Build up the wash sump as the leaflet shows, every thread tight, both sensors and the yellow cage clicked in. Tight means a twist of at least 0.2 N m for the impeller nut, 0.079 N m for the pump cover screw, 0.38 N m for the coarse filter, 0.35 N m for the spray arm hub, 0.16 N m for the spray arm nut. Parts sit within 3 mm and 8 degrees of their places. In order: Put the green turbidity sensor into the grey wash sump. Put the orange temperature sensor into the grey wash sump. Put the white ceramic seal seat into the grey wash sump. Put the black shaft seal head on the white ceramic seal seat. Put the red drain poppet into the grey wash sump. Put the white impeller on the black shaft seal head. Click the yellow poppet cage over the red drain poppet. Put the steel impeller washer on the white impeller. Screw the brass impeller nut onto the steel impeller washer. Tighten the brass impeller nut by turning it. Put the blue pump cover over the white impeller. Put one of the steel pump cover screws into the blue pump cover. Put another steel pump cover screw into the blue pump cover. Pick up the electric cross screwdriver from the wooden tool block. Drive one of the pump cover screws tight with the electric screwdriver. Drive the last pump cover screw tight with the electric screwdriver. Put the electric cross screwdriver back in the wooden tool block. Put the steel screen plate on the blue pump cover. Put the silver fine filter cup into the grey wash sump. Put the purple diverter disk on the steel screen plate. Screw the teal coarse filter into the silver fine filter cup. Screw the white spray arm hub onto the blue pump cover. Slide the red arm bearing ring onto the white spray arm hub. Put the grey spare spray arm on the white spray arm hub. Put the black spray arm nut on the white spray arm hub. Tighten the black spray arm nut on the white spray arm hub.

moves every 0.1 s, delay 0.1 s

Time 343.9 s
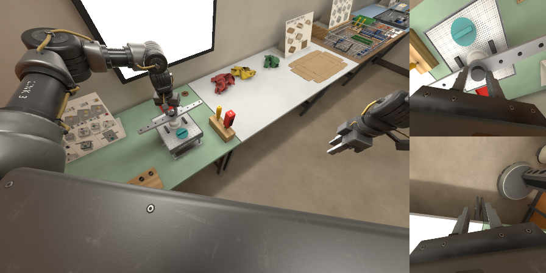C559 R621620308500600500444500417036e652533260 L456640367500600500400500503039e408549338

hold
hold
L500500500500500500461
hold
hold
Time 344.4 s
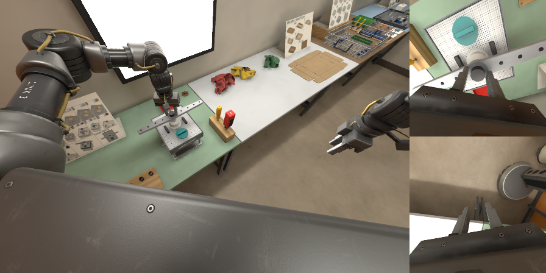C559 R621620308500600500444500417036e652533260 L456640367500600500400500501039e408549338

hold
hold
hold
L500499500500512500500e500494501
L500500500500533500500
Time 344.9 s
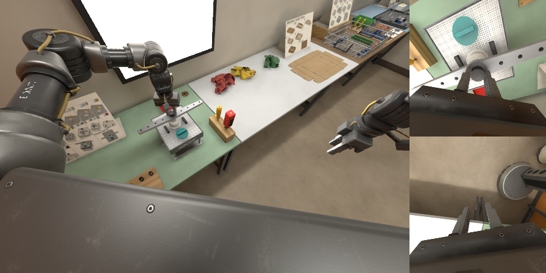C559 R621620308500600500444500417036e652533259 L456640367500600500400500501028e408549338

L500500500500550500500
L500500500500556500500e503487501
L500500500500557500500
L500500500500557500500
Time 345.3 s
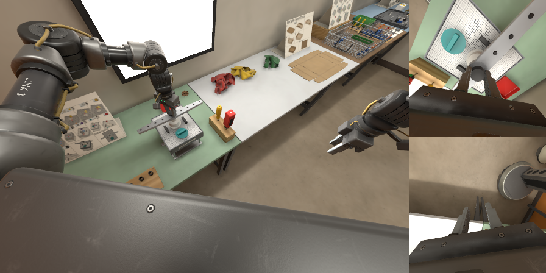C559 R621619308500600500444500417036e652533259 L456640367500600500418500557028e409546338

L500500500500556500500
L500500500500557500500e504489500
L500500500500557500500
L500500500500556500500
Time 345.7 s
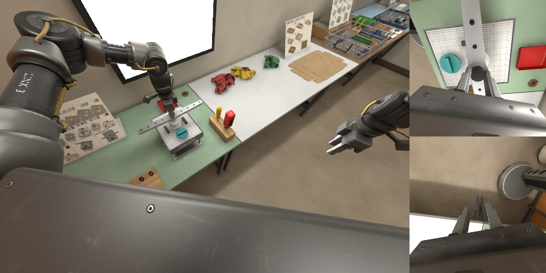C559 R621620308500600500444500417036e652533260 L456641367500600500474500597028e411542338

L500500500500556500500e506487500
L500500500500557500500e503493500
L500500500500557500500
L500500500500556500500e500499500
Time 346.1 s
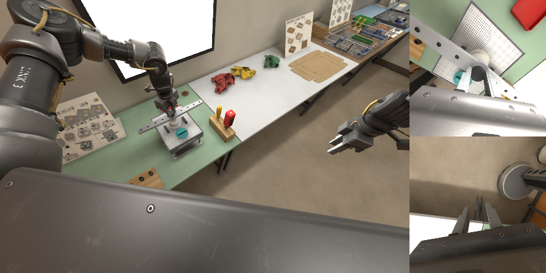C559 R621619308500600500444500417036e652533259 L456640367500600500560500580028e413537338

L500500500500556500500e500499500
L500500500500557500500e499501500
L500499500500557500500e499501500
L500499500500557500500
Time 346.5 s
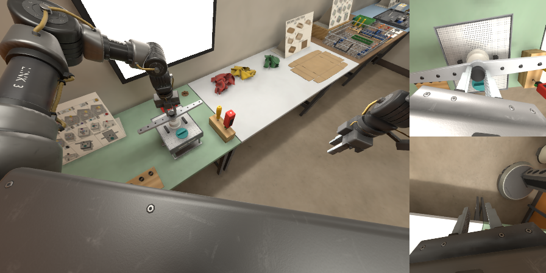C559 R621619308500600500444500417036e652533259 L456640367500600500599500513028e413537338

L500499500500557500500e500500500
L500499500500557500500
L500499500500556500500e500501500
L500499500500557500500
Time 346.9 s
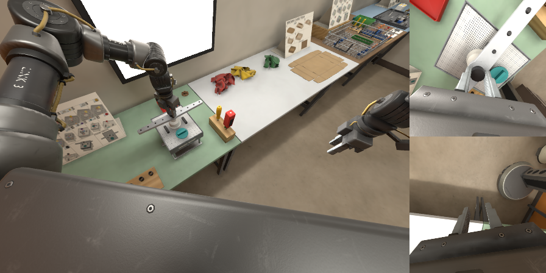C559 R621620308500600500444500417036e652533259 L456640367500600500584500446028e413537338

L500499500500556500500e499502500
L500499500500557500500
L500499500500557500500e498503500
L500499500500557500500
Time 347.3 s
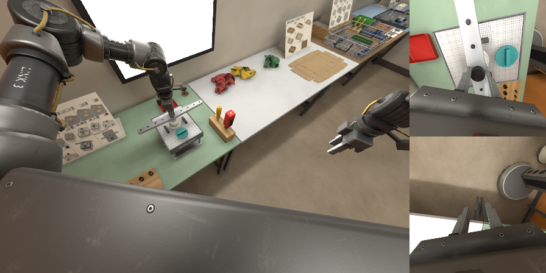C559 R621619308500600500444500417036e652533259 L456640367500600500509500400028e413537338

L500499500500557500500
L500499500500557500500
L500500500500546500500
L500500500500524500500
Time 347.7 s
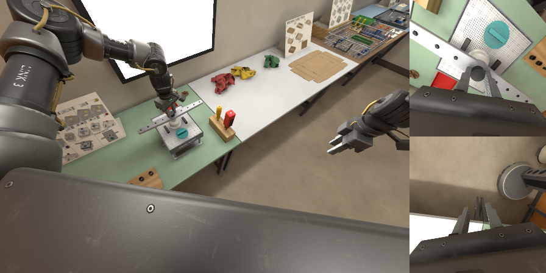C559 R621620308500600500444500417036e652533260 L456640368500600500435500424029e415535338

hold
L500500500500502500500
hold
L500500500500501500510
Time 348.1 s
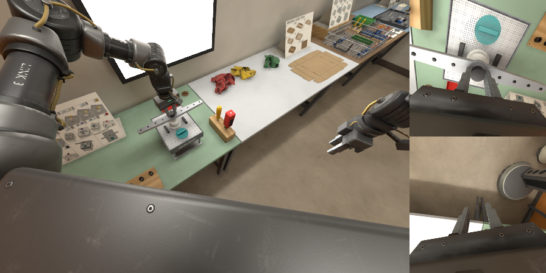C559 R621620308500600500444500417036e652533260 L456640367500600500421500438028e415534338

hold
hold
hold
L500500499500497500500
L500500499500480500500
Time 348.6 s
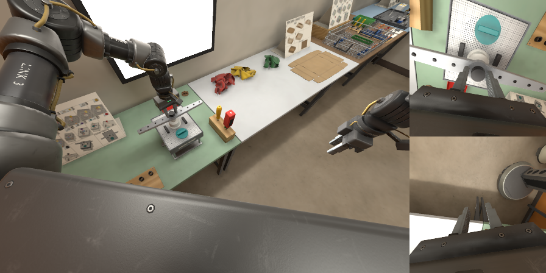C559 R621620308500600500444500417036e652533259 L456640367500600500421500439038e415534338

L500500499500461500500
L499500500500450500500
L499500501500447500500
L500500500500447500500
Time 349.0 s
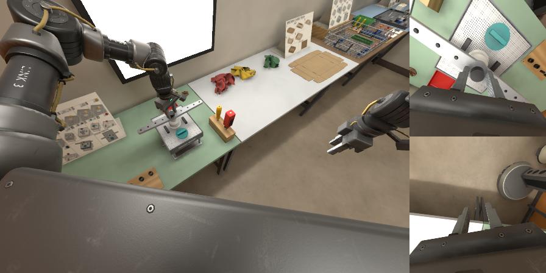C559 R621620308500600500444500417036e652533259 L456640367500600500456500410038e413537338

L500500500500447500500
L500500499500448500500e497508500
L500500500500451500500
L500500500500468500500
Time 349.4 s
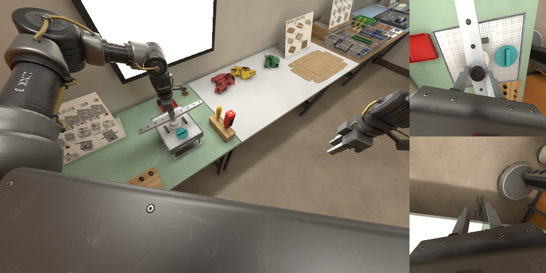C559 R621620308500600500444500417036e652533259 L456641367500600500529500404038e411542338

L500500500500487500500
L500499500
hold
hold
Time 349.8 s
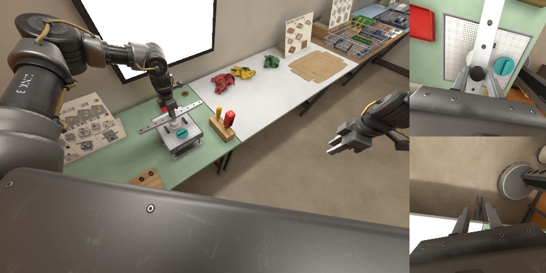C559 R621620308500600500444500417036e652533260 L456641367500600500555500417038e410543338

L500500500500501500461
hold
hold
hold
hold
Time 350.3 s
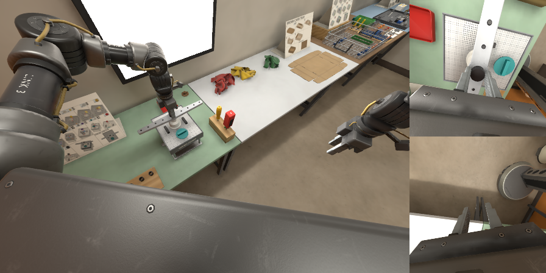C559 R621620308500600500444500417036e652533260 L456641367500600500554500416029e410543338

hold
L500500499501508500500
L500500499500524500500
L501500500500537500500
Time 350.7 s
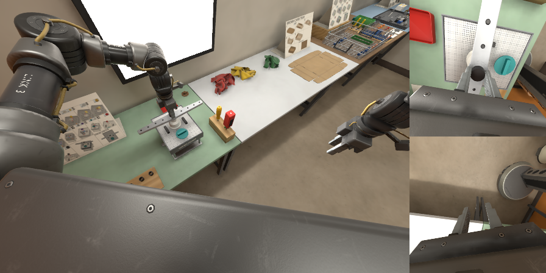C559 R621620308500600500444500417036e652533259 L456641367500600500548500412029e410543338

L501500500500543500500
L500499499500535500500
L500499499500519500500
hold
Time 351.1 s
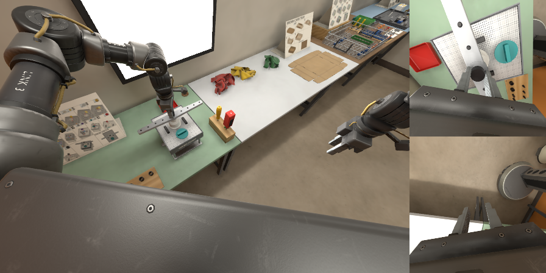C559 R621620308500600500444500417036e652533260 L456641367500600500504500400029e411541338

hold
hold
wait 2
L500499499500501500540
L500499499500501500540
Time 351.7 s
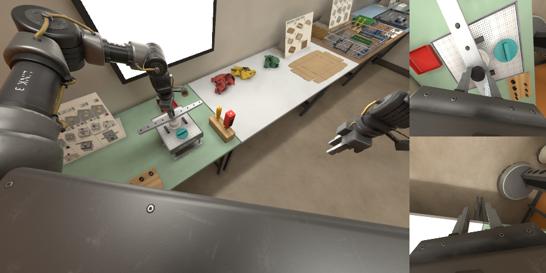C559 R621620308500600500444500417036e652533259 L456641367500600500499500400028e412540338

L500499499500501500540
L500500500500501500530
hold
L500500500500500500500
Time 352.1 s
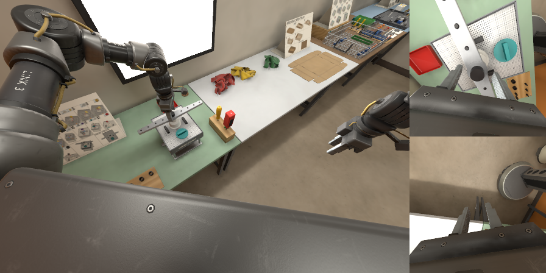C559 R621620308500600500444500417036e652533260 L456641367500600500498500400068e412540338

L500500500
hold
L499495500
L500486500
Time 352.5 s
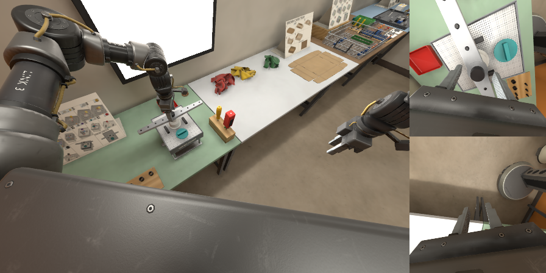C559 R621620308500600500444500417036e652533260 L456641367500600500498500400069e412540338

L492481496500498500500
L478482488500495500500
L464483481500493500500e462485484
L454484476500492500500e455486479
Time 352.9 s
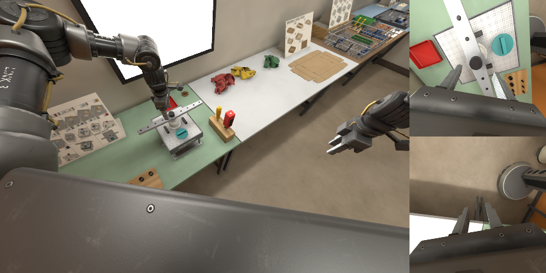C559 R621620308500600500444500417036e652533259 L450634364500600500503500400069e406536336

L451485474500491500500e452488475
L451485474499490500500
L453485475499490500500
L453485476499490500500
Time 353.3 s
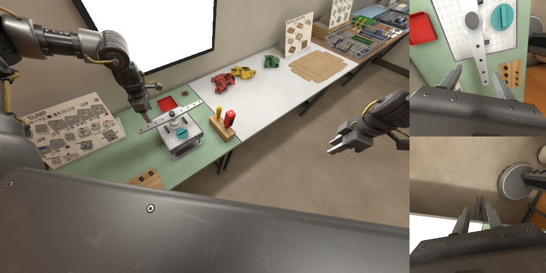C559 R622619308500600500444500417036e652533259 L431627354500600501516500401069e388530326

L453485476500491500500
L452485475500491501500
L457487476499491501500
L465491481499493500500
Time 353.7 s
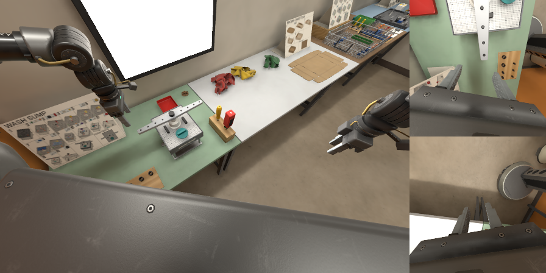C559 R621619308500600500444500417036e652533259 L412621344500600501529501404069e369529311

L477496488499495500500
L490499495
hold
hold
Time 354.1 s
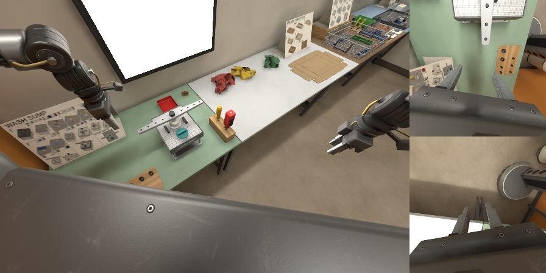C559 R622619308500600500444500417036e652533260 L404619340500600500534500406069e361531302

hold
hold
hold
hold
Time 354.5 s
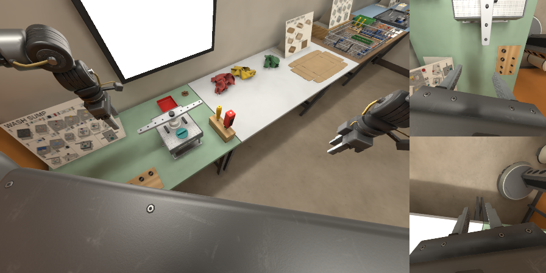C559 R621619308500600500444500417036e652533259 L404619340500600500534500406069e361531302

hold
hold
hold
hold
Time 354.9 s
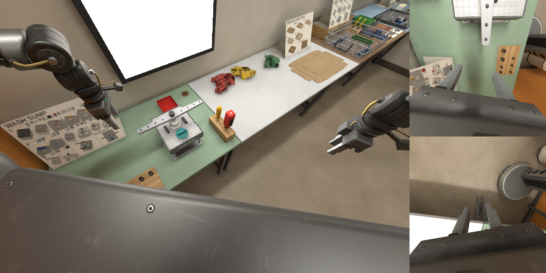C559 R621620308500600500444500417036e652533259 L404619340500600500534500406069e361531302

hold
hold
hold
hold
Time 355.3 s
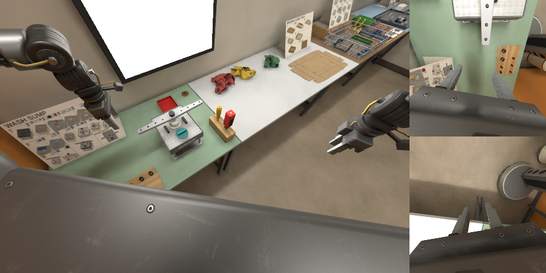C559 R621619308500600500444500417036e652533259 L404619340500600500534500406069e361531302

hold
hold
hold
hold
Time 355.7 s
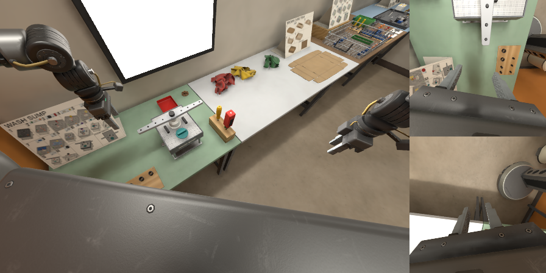C559 R621619308500600500444500417036e652533259 L404619340500600500534500406069e361531302

done
